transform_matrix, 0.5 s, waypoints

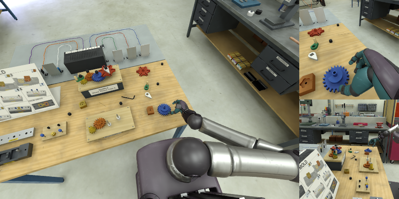R 400 -75 69, 35 51 -79, 83 -56 0, 41, tips 15 8 124, 15 85 125, 6 43 74, -10 40 66, -21 39 60. Base. Camera 9 140 836, 53 -9 -84, -17 -99 0
matrix: 0.443 0.825 0.349 0.400 0.650 -0.564 0.508 -0.075 0.617 0.002 -0.787 0.069; gripper: 0.041; thumb: 0.015 0.008 0.124; index: 0.015 0.085 0.125; middle: 0.006 0.043 0.074; ring: -0.010 0.040 0.066; little: -0.021 0.039 0.060
base: 0.000 0.000 0.000

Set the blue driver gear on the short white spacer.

matrix: 0.442 0.827 0.348 0.426 0.651 -0.563 0.509 -0.038 0.617 0.002 -0.787 0.028; middle: 0.006 0.043 0.073; ring: -0.010 0.040 0.065
